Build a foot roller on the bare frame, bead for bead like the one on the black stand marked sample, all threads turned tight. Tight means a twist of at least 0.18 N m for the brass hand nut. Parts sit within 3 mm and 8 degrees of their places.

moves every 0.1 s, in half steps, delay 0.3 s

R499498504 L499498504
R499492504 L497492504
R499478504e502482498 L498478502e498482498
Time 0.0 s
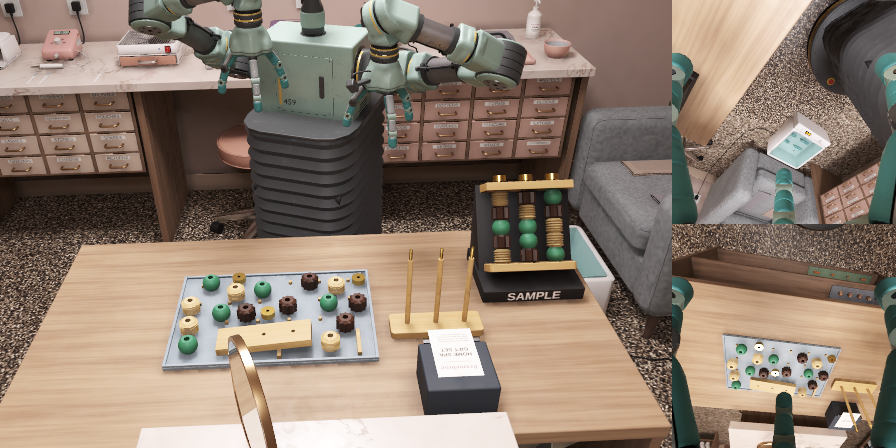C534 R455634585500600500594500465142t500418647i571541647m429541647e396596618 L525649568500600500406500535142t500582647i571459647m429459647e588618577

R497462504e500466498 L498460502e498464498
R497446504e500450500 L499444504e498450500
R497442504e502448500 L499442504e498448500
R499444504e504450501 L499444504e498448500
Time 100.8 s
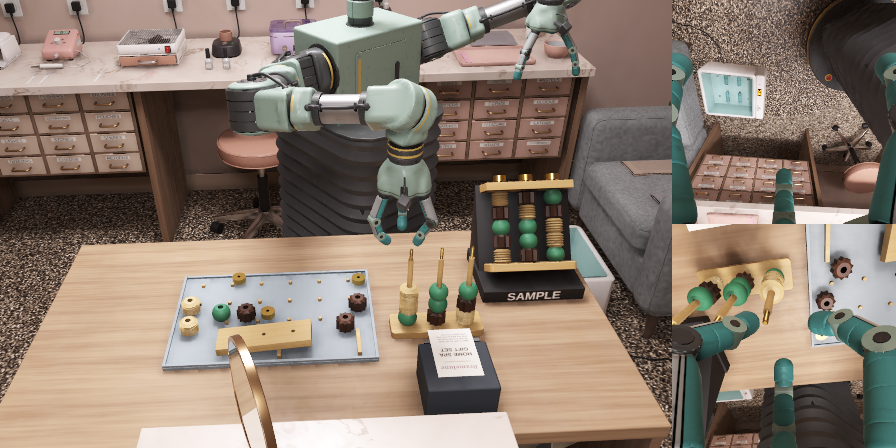C534 R525662482500600500419500558045t500469646i526515646m473515646e462612511 L622634614500600500421500439142t500582647i571459647m429459647e648603673

R385536503500472500500
R387540503500472500500
R389540503500472502500
R389542501500470502500
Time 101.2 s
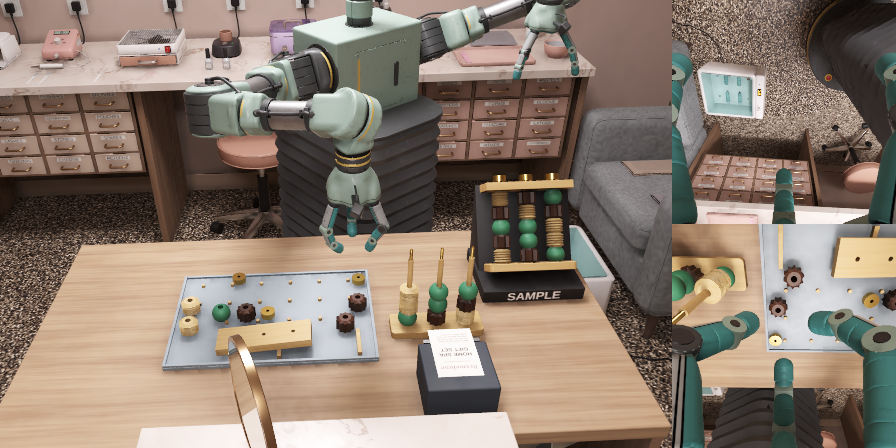C534 R503666482500600500411500545045t500469646i526515646m473515646e444614515 L622634614500600500421500439142t500582647i571459647m429459647e648603673

R389544503500470500500
R389546503500470500500
R391544504500470500500
R391544502500472502500
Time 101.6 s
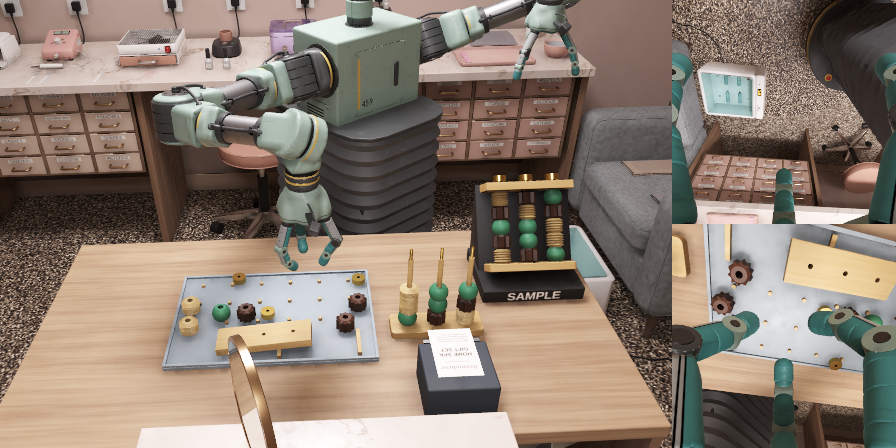C534 R481674482500600500404500527045t500469646i526515646m473515646e427621522 L622634614500600500421500439142t500582647i571459647m429459647e648603673

R391546502500472502500
R389546503500472500500
R391544504500474500500
R389542503500476500500
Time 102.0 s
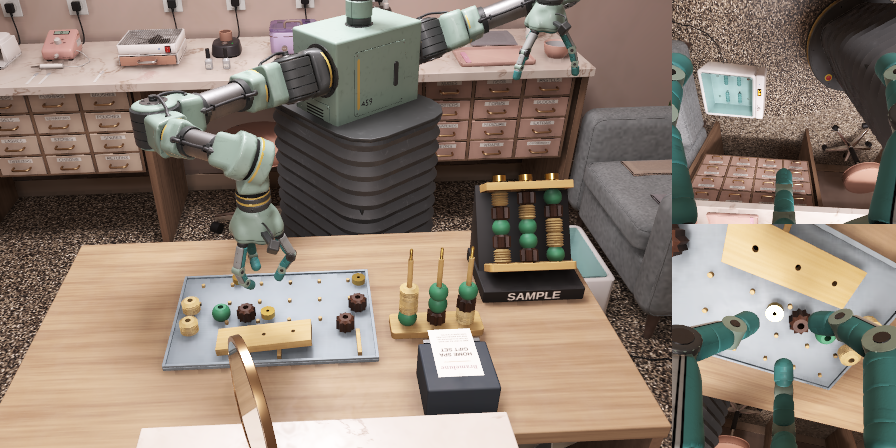C534 R460684482500600500400500508045t500469646i526515646m473515646e413628532 L622634614500600500421500439142t500582647i571459647m429459647e648603673

R391540502500478502500
R399534503498482502500
R413528503498486502500
R447516503500490500500
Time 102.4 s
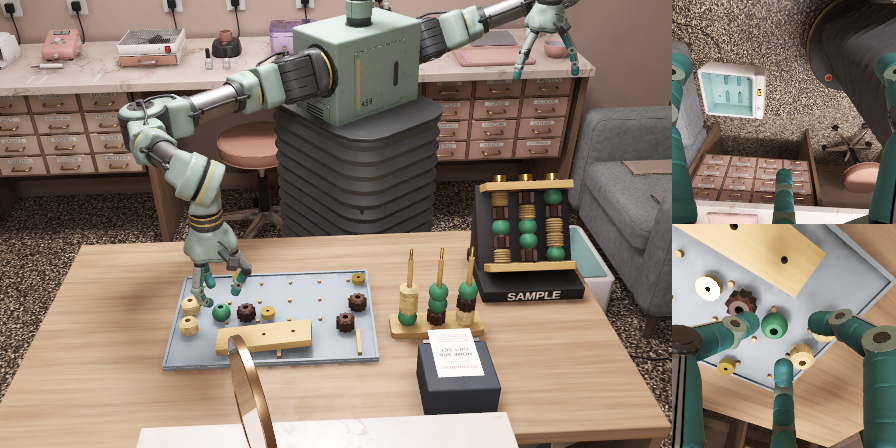C534 R439693482500600501400500491045t500469646i526515646m473515646e404634541 L622634614500600500421500439142t500582647i571459647m429459647e648603673

R477504503
hold
hold
hold
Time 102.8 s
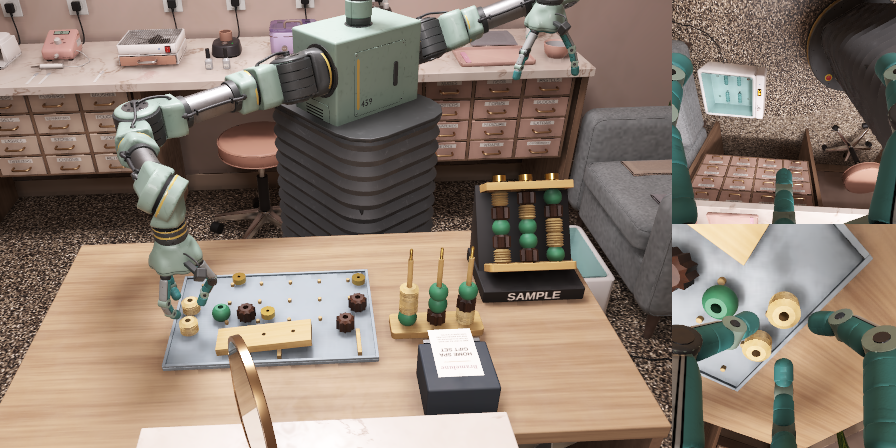C534 R425698482500600501402500482045t500469646i526515646m473515646e400636547 L622634614500600500421500439142t500582647i571459647m429459647e648603673

hold
hold
R501496504
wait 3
R502514502
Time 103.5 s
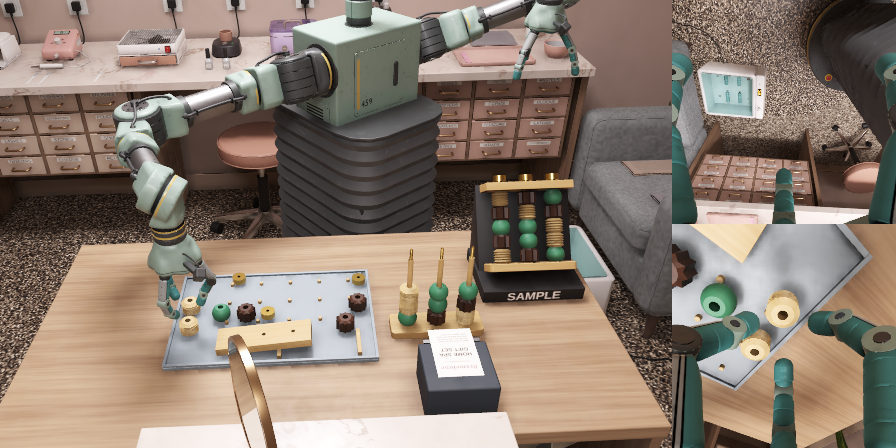C534 R425698482500600501402500482045t500469646i526515646m473515646e400636547 L622634614500600500421500439142t500582647i571459647m429459647e648603673

R502532502498500500500
R502544502
R500544502e504506497
R500542502e505506495
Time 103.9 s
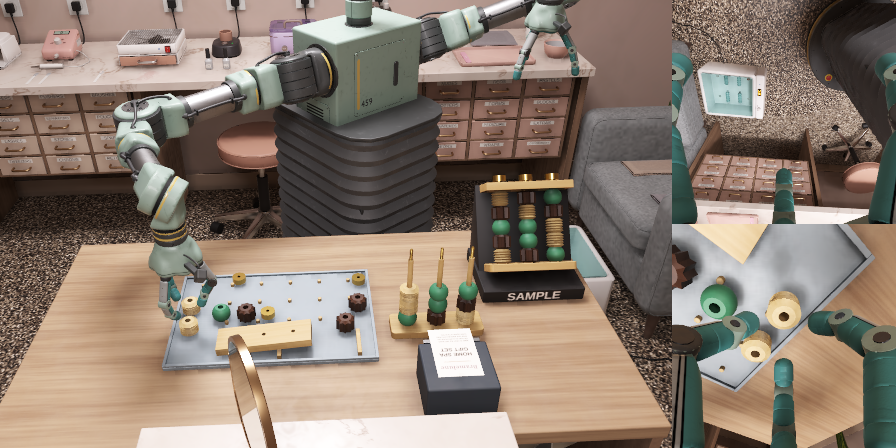C534 R425700482500600501402500482045t500469646i526515646m473515646e400636547 L622634614500600500421500439142t500582647i571459647m429459647e648603673

R500534502e505506495
R500520502
hold
R502498502
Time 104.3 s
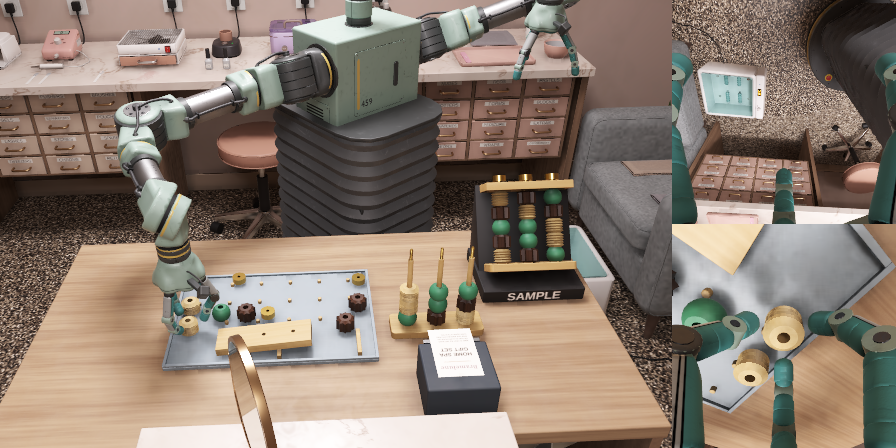C534 R425709482500600500402500482045t500469646i526515646m473515646e400637547 L622634614500600500421500439142t500582647i571459647m429459647e648603673

hold
hold
R500498502t500508500i493496500m507496500
Rt500503499i496498499m504498499
Rt500513495i483491493m517491493
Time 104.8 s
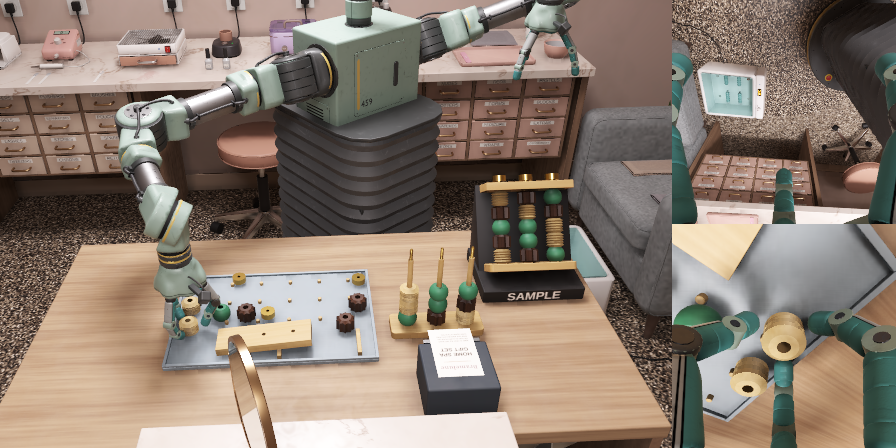C534 R425711482500600500402500482045t500469646i526515646m473515646e400637546 L622634614500600500421500439142t500582647i571459647m429459647e648603673

Rt500504500i496498500m504498500
Rt500499501i501500501m499500501
Rt500510496i486492494m513492494
R499494504t500522489i473484482m527484482
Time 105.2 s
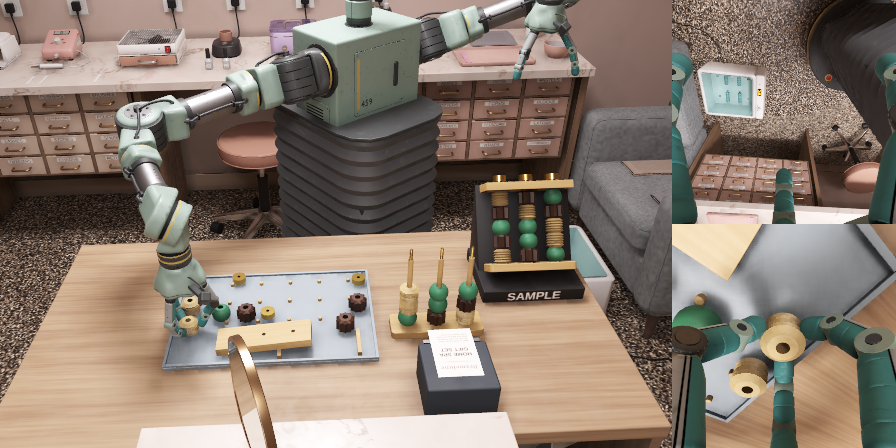C534 R425711482500600500402500482030t500476645i519511645m481511645e401637546 L622634614500600500421500439142t500582647i571459647m429459647e648603673

R500486502t500527485i467481476m533481476
R500458502
R506430503500502500500i469483477m531482477
R524408505500506500500
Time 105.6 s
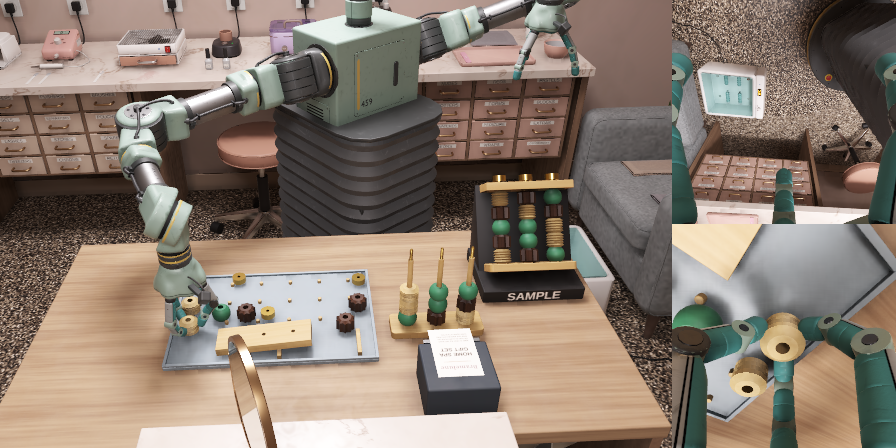C534 R425711482500600500402500482028t500477645i519510645m481511645e401637546 L622634614500600500421500439142t500582647i571459647m429459647e648603673

R546400504500510500500t500525486
R568406503500512500500
R586416503500514500500
R598428503500516500500
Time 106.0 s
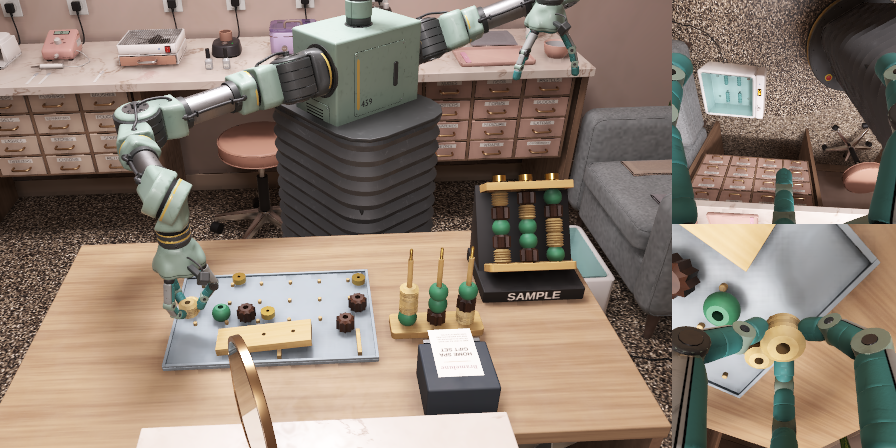C534 R427698482500600500401500485027t500478645i518510645m482511645e400637547 L622634614500600500421500439142t500582647i571459647m429459647e648603673

R602436504500518500500
R606442504502518500500
R608446504502518500500
R610448505500520500500e559458447
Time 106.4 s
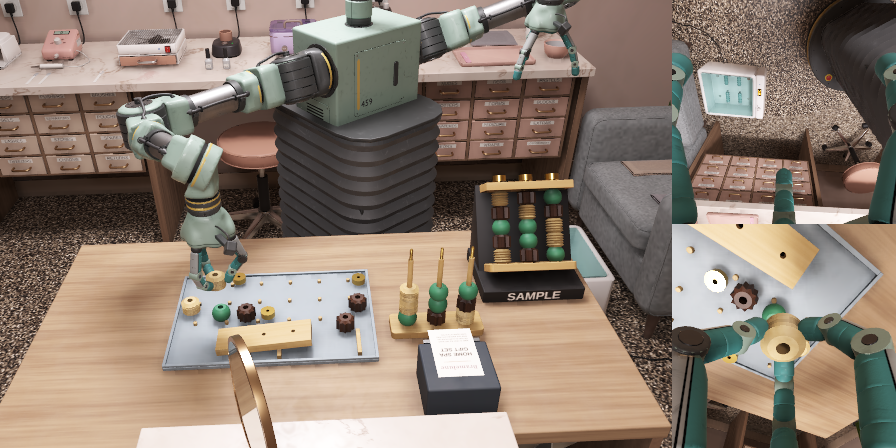C534 R444683482500600499400500494027t500478645i518510645m482511645e404633542 L622634614500600500421500439142t500582647i571459647m429459647e648603673

R610452505500520500500e564458446
R611454503500520500500
R612460505500520500500
R614462505500520498500
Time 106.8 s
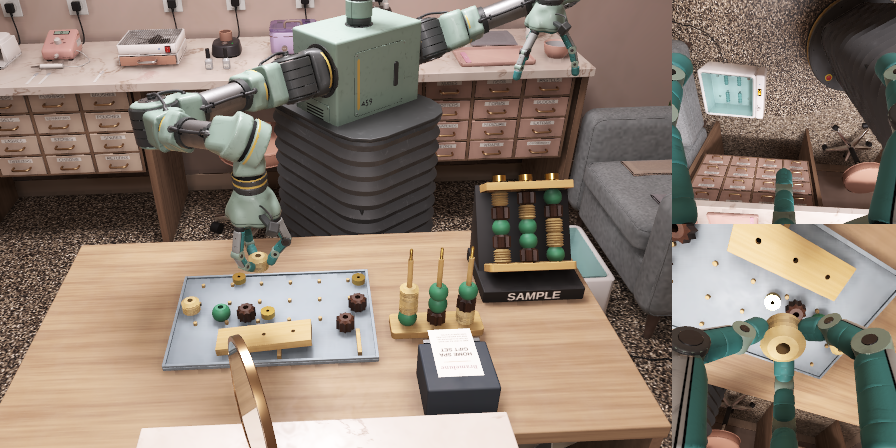C534 R464673482500600500400500507027t500478645i518510645m482511645e413627532 L622634614500600500421500439142t500582647i571459647m429459647e648603673

R614464505500520498500
R617466503500520498500
R617468503498520500500
R617470503500520500500
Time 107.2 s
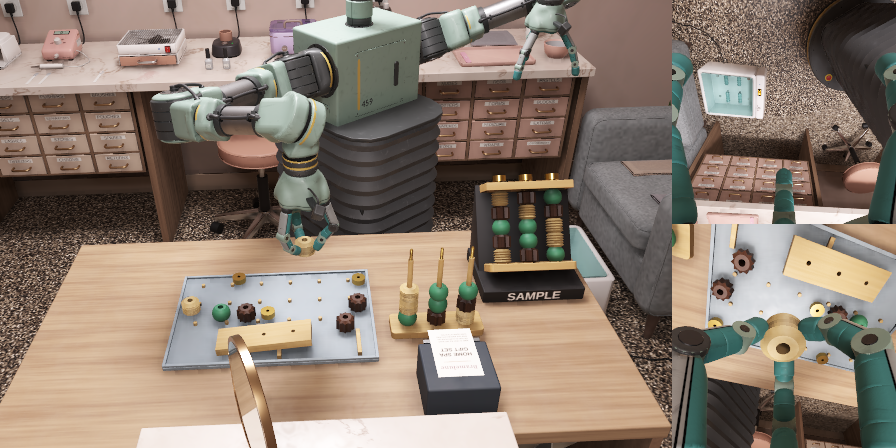C534 R486666483500600500402500520027t500478645i518510645m482511645e427620522 L622634614500600500421500439142t500582647i571459647m429459647e648603673

R617474503500520500500
R617478503500518500500
R616480505498516498500
R616484505498516498500
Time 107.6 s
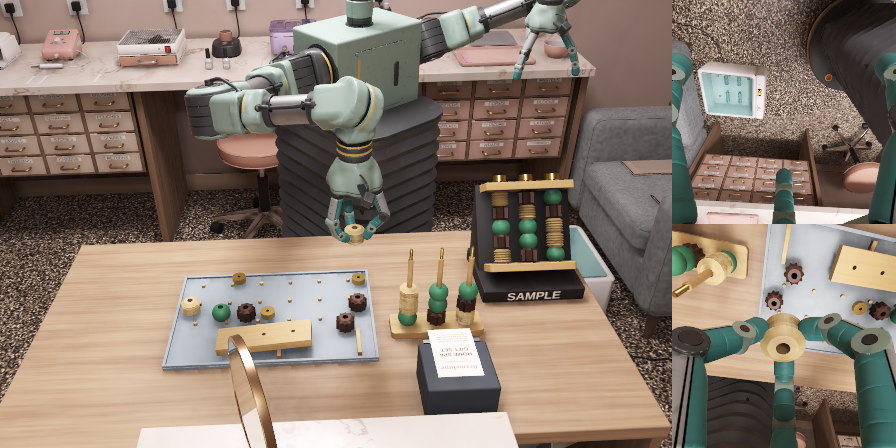C534 R509660483499600500406499533027t500478645i518510645m482511645e444615515 L622634614500600500421500439142t500582647i571459647m429459647e648603673

R615488503498514498500
R604496504500512500500
R586498503500510500500
R550498503
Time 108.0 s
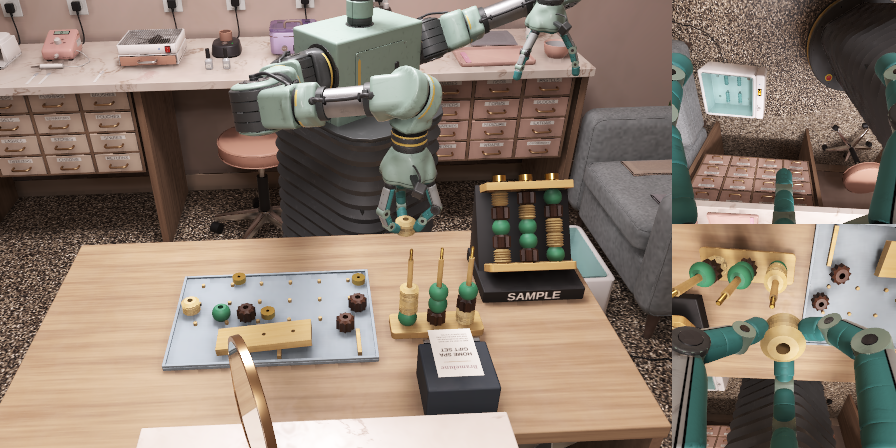C534 R531657483500600500410500544027t500478645i518510645m482511645e465612511 L622634614500600500421500439142t500582647i571459647m429459647e648603673

R520498503
hold
hold
hold
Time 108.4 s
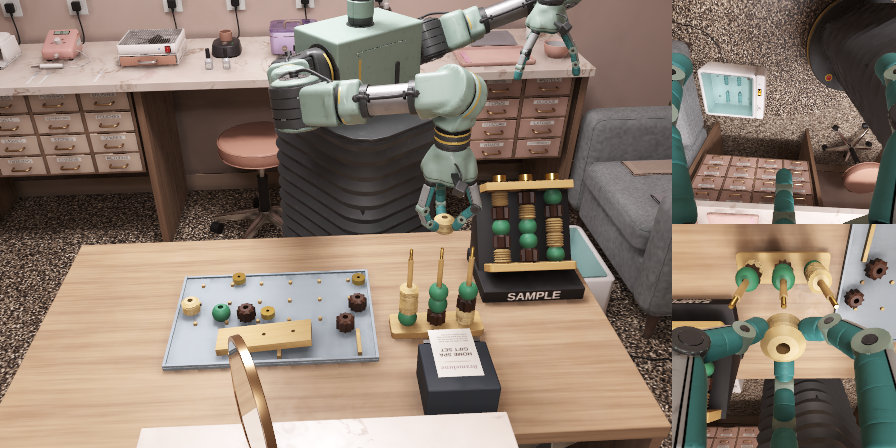C534 R546657484499600500413499549027t500478645i518510645m482511645e481610510 L622634614500600500421500439142t500582647i571459647m429459647e648603673

hold
R498498500
R496498499
hold
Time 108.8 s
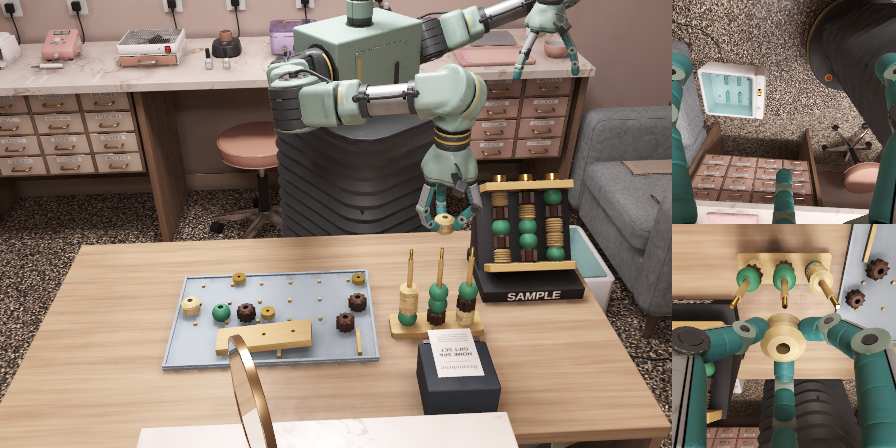C534 R546657484500600500413500548027t500478645i518510645m482511645e482611510 L622634614500600500421500439142t500582647i571459647m429459647e648603673

Ri468483477m530481478
hold
R498498502
hold
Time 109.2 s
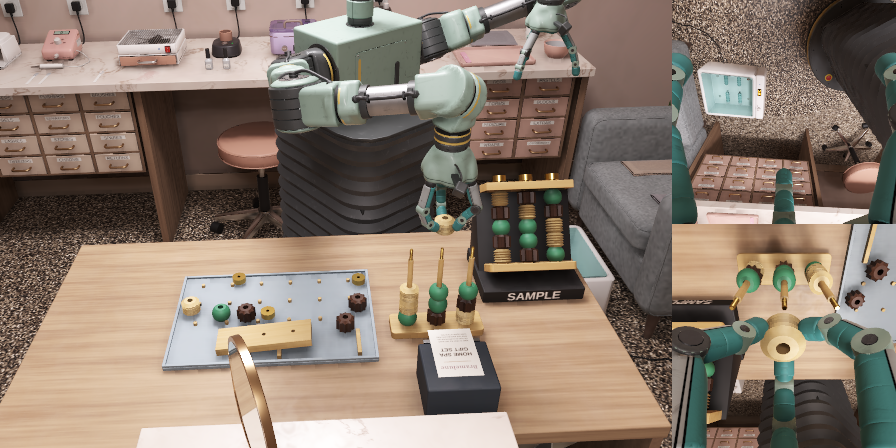C534 R546657483500600500412500548027t500478645i518510645m482511645e482611510 L622634614500600500421500439142t500582647i571459647m429459647e648603673

R496512499
R497534494
R497550492
R497550496
R498546500
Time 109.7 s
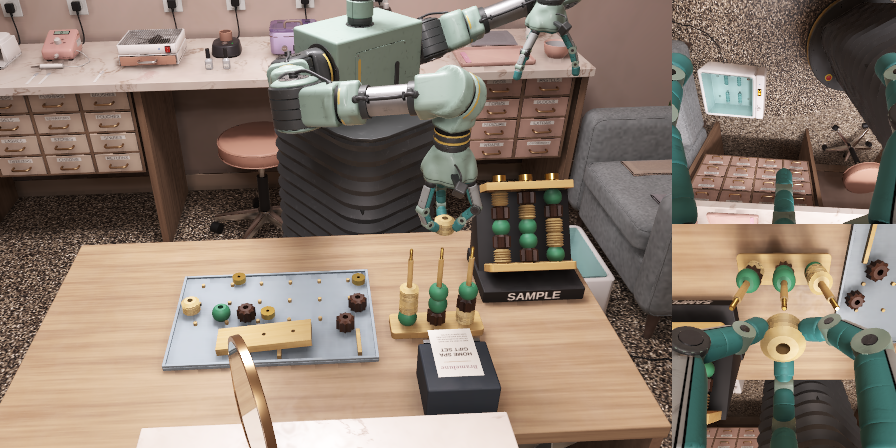C534 R546658483500600500412500548027t500478645i518511645m482511645e481611510 L622634614500600500421500439142t500582647i571459647m429459647e648603673

R498544502
R498550502
R498560502
R498568502
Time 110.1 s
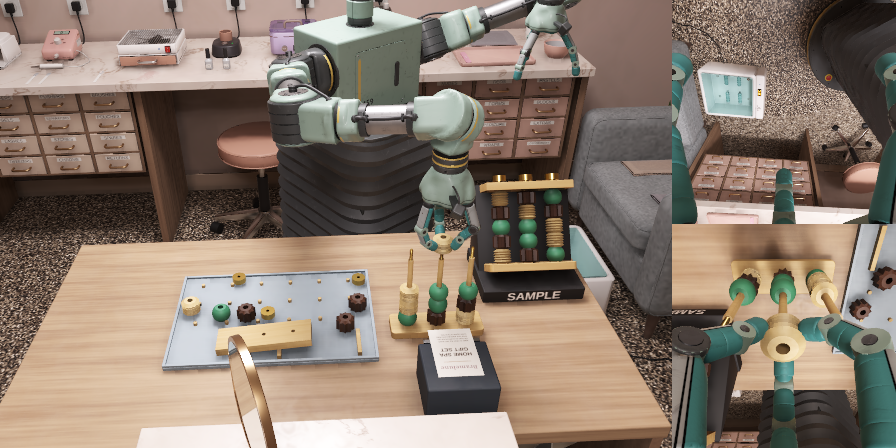C534 R545668482499600500412499548027t500478645i518511645m482511645e481617509 L622634614500600500421500439142t500582647i571459647m429459647e648603673

R498570502
R498554502
R498528502
R498506502498500498500
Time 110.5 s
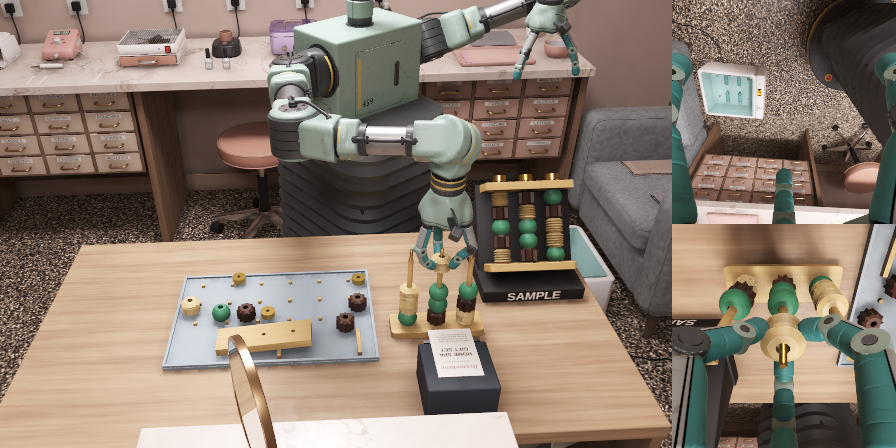C534 R545679482499600500412499548027t500478645i518511645m482511645e480624508 L622634614500600500421500439142t500582647i571459647m429459647e648603673

hold
hold
R500496502t500519491i475486484m524485485
Rt500507497i491495496m509494496
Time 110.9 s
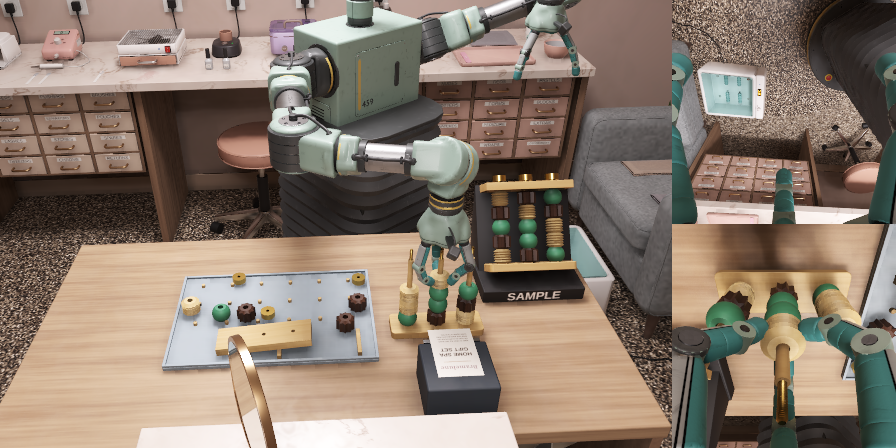C534 R545687482500600500412500548027t500478645i518511645m481511645e479628508 L622634614500600500421500439142t500582647i571459647m429459647e648603673

R500494502t500499500i501500500m499500500
R498492502t500498500i502501500m499501500
R498488502t500497500i502501500m498501500
R498482502t500497500i502501500m498501500
R498458502
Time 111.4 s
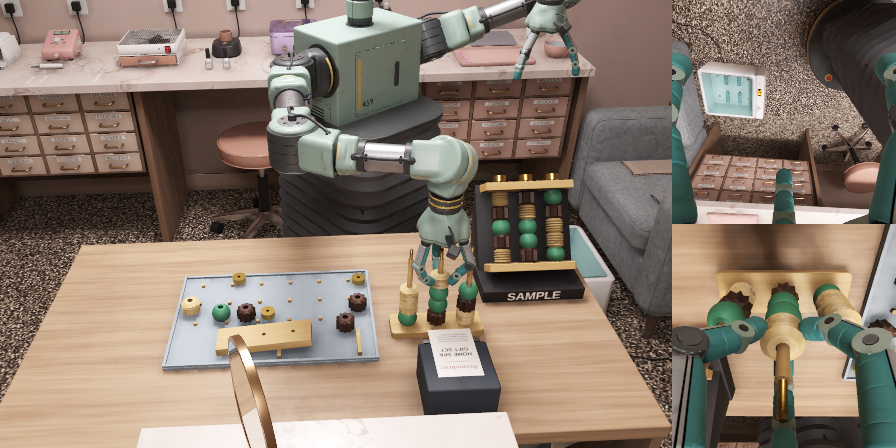C534 R545686482500600500413500548030t500476645i519511645m480511645e479628508 L622634614500600500421500439142t500582647i571459647m429459647e648603673

R497430504i503502500m497502500
R497402504t500498501i504502501m497502501
R497386504500498500500t500498501i504502501m497502501
R492378501500492500500t500498501m497502501
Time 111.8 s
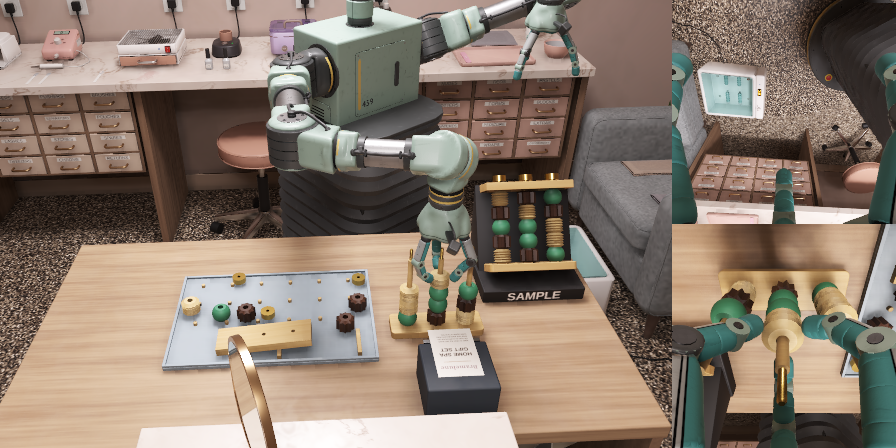C534 R545683482500600500413500548036t500473645i522512645m478512645e479626508 L622634614500600500421500439142t500582647i571459647m429459647e648603673

R482380502500488500500t500498501
R460396501500484502500i501501500
R435420501500482502500t500499500
R411466500502480500500
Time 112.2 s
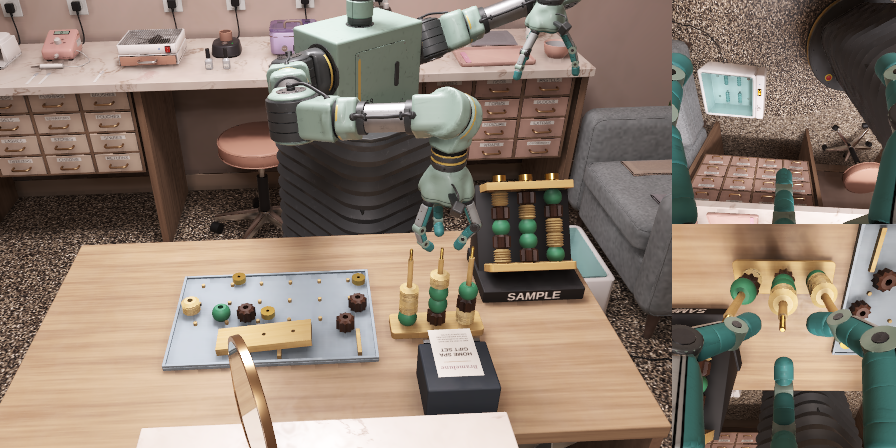C534 R545663482500600500412501547043t500471646i526515646m475514646e480614510 L622634614500600500421500439142t500582647i571459647m429459647e648603673

R397510498502478500500e415518499
R397552498500478500500
R407574498500476500500
R419586499500476500500
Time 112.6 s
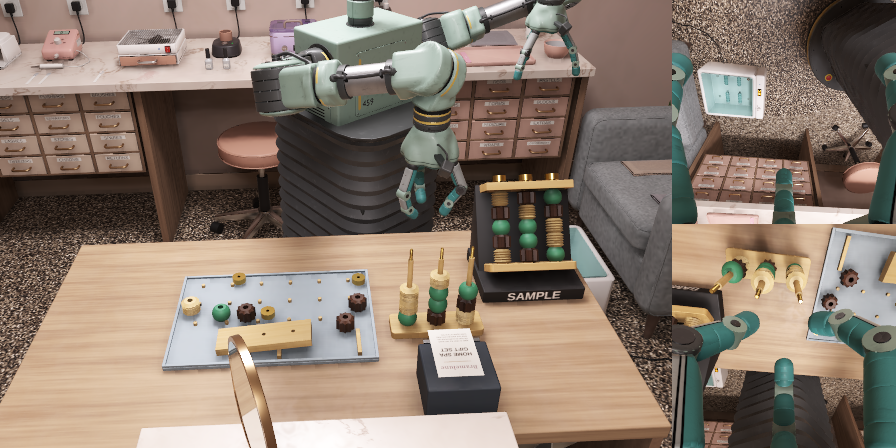C534 R535648482500600500407500536045t500469647i526515646m474515646e472604512 L622634614500600500421500439142t500582647i571459647m429459647e648603673

R429592501500476500500
R437600502500478500500
R443604503500478500500
R451608502500480500500
